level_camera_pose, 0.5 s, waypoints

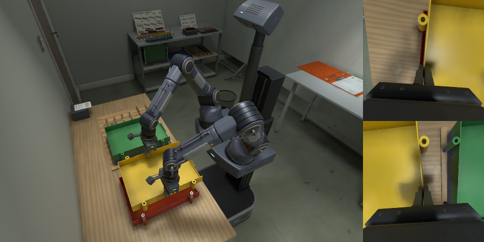R -177 843 714, -12 99 -5, -44 0 90, 3. L -64 844 487, -13 99 -6, -44 0 90, 3. Base. Camera 977, 0 65 76, 100 0 0
R456711428488599495456500590003 L484711372487599494456500590003 B500500500

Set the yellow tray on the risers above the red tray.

R453712424487599494456500590000 L482713367488599494456500590000
